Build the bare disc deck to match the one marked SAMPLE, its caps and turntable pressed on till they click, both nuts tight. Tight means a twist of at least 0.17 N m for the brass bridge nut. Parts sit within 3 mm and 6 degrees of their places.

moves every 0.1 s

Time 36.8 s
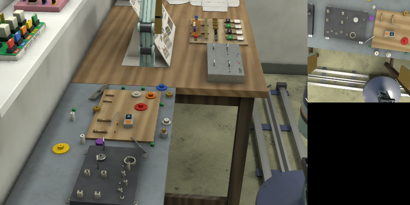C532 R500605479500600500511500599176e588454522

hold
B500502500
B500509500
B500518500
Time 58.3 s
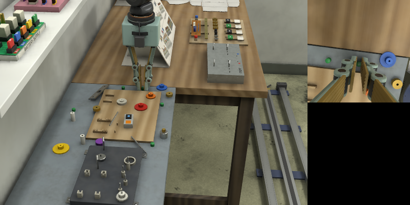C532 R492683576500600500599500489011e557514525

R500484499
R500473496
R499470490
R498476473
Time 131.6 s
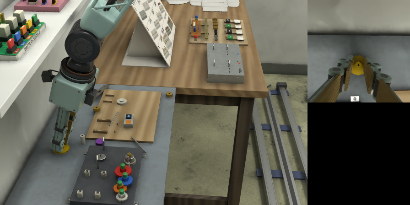C532 R434681491469595508524500597026e536512471

hold
R500500500500500501474
hold
hold
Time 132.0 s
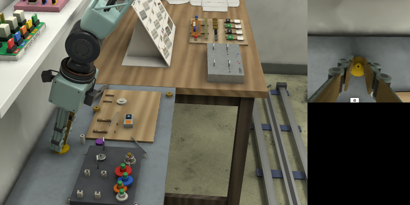C532 R434681491468594508524500597025e536512471

hold
hold
hold
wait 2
R507497498
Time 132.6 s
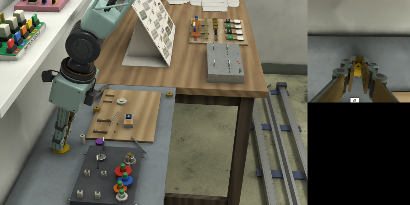C532 R434681491468594508524500597014e536511471

R515492496
R527485493
R536481491
R541479490
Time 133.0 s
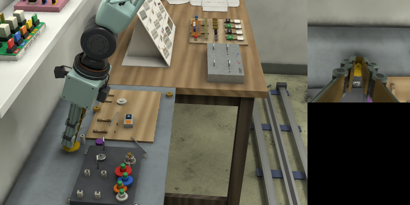C532 R444676488467594508524500597014e545503469

R539479490499501498500
R532481491499505496500
R523482491498511495500
R517481489498517495500
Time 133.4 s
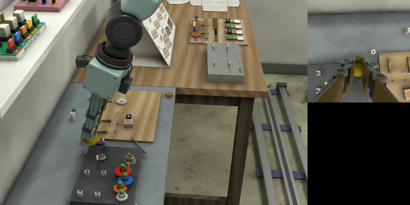C532 R458667484469595509532501595014e556494466

R515479488498521495500
R515477488498523495500
R515476487498525496500
R517474485499528496500
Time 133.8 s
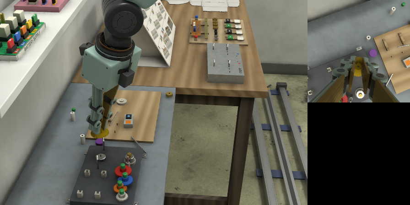C532 R465657479477596515562502579014e563488459

R518477484500530497500
R519482484501531497500
R520489484502532497500
R520495483502532498500
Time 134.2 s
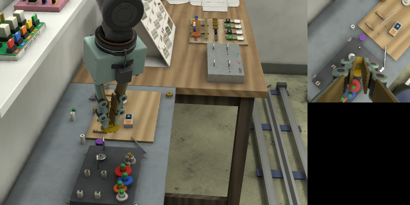C532 R474649472488597523590500543014e568485452

R520499483503532499500
R520501483504532499500
R516505485504527499500
R512511489504520499500
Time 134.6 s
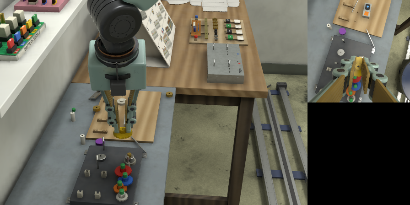C532 R482649465500595531600500500014e566487446

R507519494502512500500
R503525498501505500500
R501526499
R500524499
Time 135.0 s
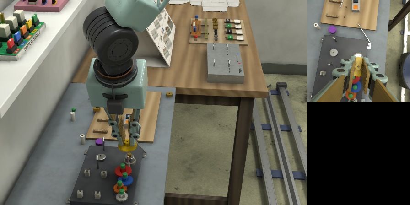C532 R484659464504594533599499489014e559491443

R500517500
R500510500
R500504500
hold
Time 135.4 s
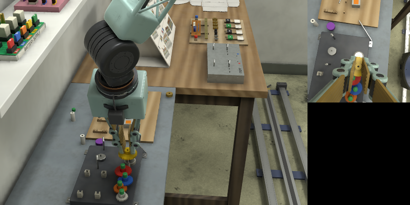C532 R484664464504594533599500489014e556494443

hold
hold
R500501500
R500503500
R500505500
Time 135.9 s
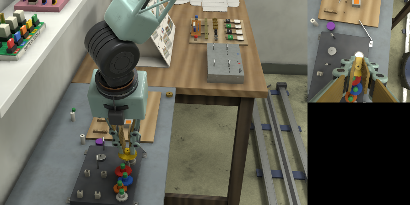C532 R484665464504594533599500489014e556494443

R501505500
R501505500
R500505500
R500505500
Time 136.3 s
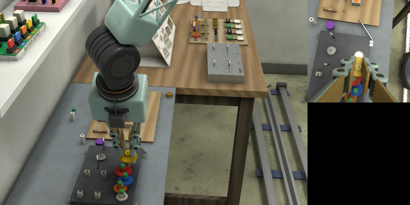C532 R484667464503594533599500489014e554495443

R500506500
R500505500
R500505500
R500505500
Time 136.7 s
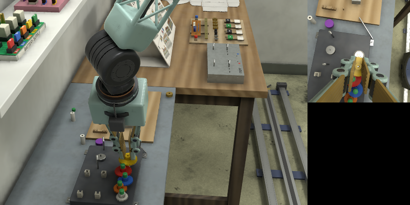C532 R484669464504594533599500489014e553496443

R500505500
R500505500
R500505500
hold
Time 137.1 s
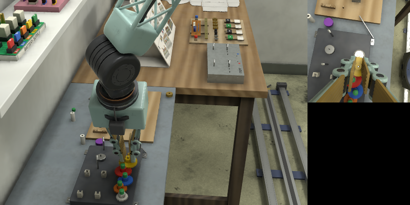C532 R484671464504594533599500489014e551497442

R500500500
hold
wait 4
R500500500500500500510
R500500500500500500509
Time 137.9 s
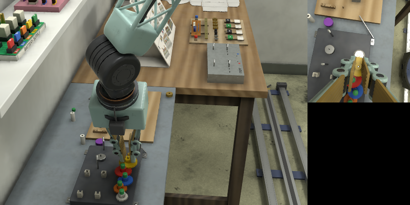C532 R484671464504594533599500489014e551497443

hold
hold
hold
R500496500
R500489500
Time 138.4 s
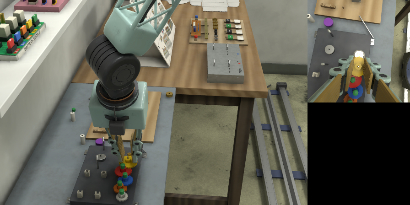C532 R484671464504594533599500489023e552497443

R497485506499498500500
R492488515499493500500
R484491530498486500500
R476489544497480500500
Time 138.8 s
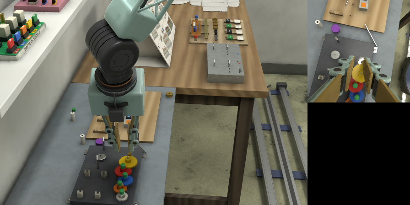C532 R480666470500595532600500500023e555494447

R472487554498476500500
R471487556499474501500
R471490554500474502500
R470495555500475503500
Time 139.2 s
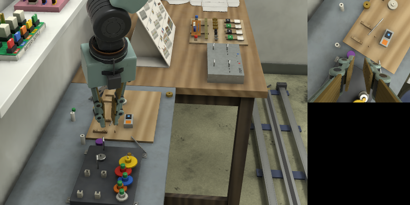C532 R468660493490596526593500537023e557493462

R470503554501475503500
R472511554503475504500
R473514551504476504500
R475515547504478504500
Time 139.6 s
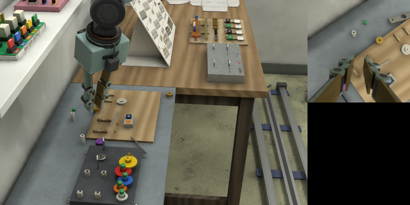C532 R457663513481596522576501564023e553498477

R476514544504480505500
R478514541504482505500
R479513538504484504500
R483512526503490503500
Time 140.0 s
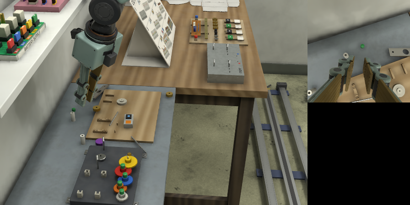C532 R446670533470594518552500585023e548505490

R486512515502496503500
R487514508
R488515507
R491511504
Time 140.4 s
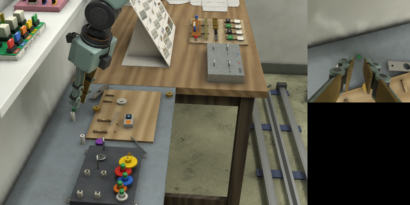C532 R441676539468593518549500587023e543511494

R495505503
R498501501
hold
hold
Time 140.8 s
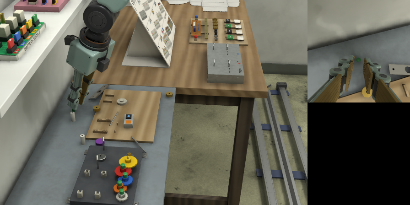C532 R439677539468593518549500587023e542512495

hold
R498503500
R496505502
R492509504
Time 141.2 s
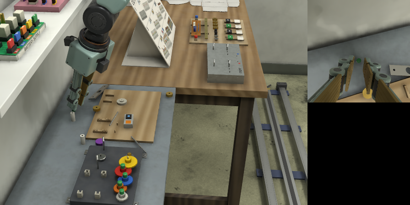C532 R438678540467593518549500587023e541513495

R491511505500499500500
R492510504
R494506503
R497502502
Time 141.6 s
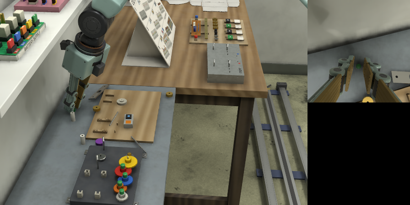C532 R435682541468593518548500588023e538517497

hold
hold
hold
hold
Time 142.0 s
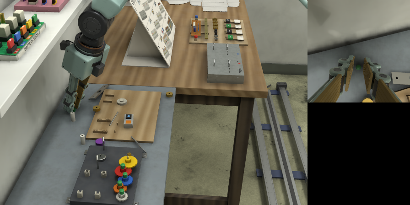C532 R435682542467593518548500588023e538517497

R500500500500500500477
hold
hold
hold
hold
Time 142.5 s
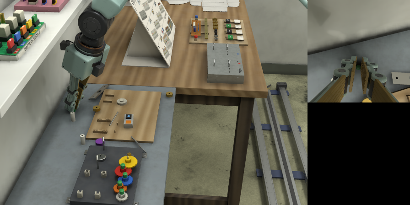C532 R435682542467593518548500588011e538517497

hold
hold
hold
R505495497
R510489494
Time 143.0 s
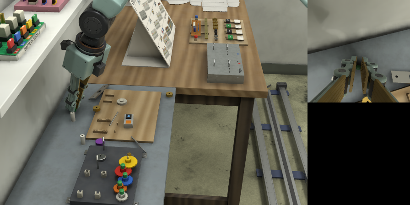C532 R435682541467593518548500588011e538517496

R518479490
R523474486499501499500
R525474481499504499500
R522480477498508497500
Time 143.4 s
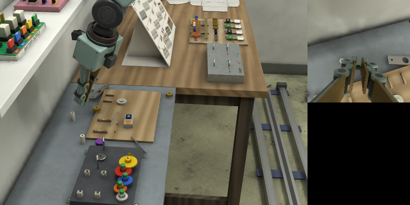C532 R445671535466592519550501586011e547506491

R519488472498513496500
R518490468497517496500
R518491464497519496500
R521491460497520496500
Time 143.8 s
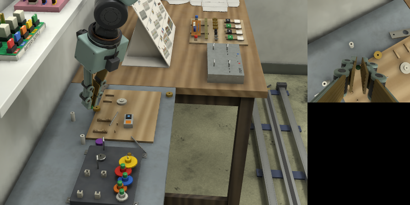C532 R454666520475594522571502570011e552500481

R523490457498522496500
R525491454498524496500
R526492451499526497500
R527494448500528497500
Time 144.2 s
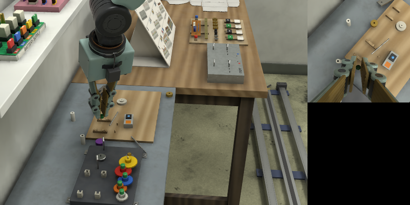C532 R465662500486595528592502540011e555495467

R528498446500529497500
R529500445501529497500
R530501444502529497500
R528502448502527498500
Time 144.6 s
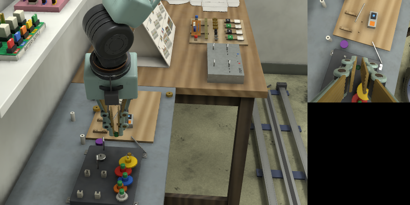C532 R477661476499594534600501499011e556493451

R525503454502525498500
R518504466502519498500
R510507480501511498500
R504508492499505498500
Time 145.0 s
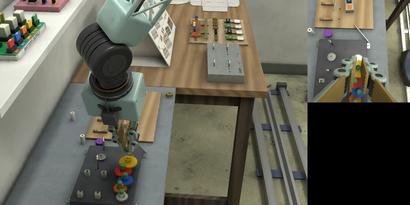C532 R484663464508592537597501477011e554495441

R502508497
R500506499
hold
R500500500
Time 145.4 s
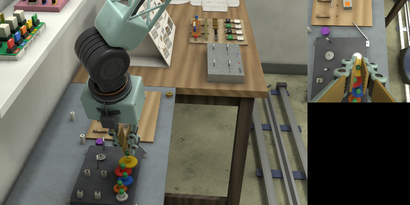C532 R484665464509593536597500476011e552497442

hold
hold
R500501500
R500503501
R500505501
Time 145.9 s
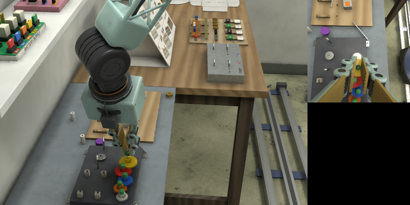C532 R484666464509593536597500476011e552497442

R500505500
R500505499
R500505500
R500505500
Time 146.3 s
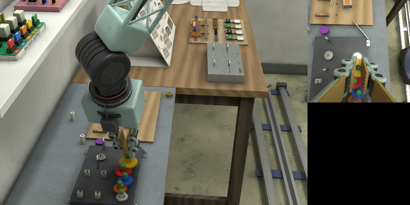C532 R484668464509593536597500476011e550498441

R500505500
R500506500
R500508500
hold
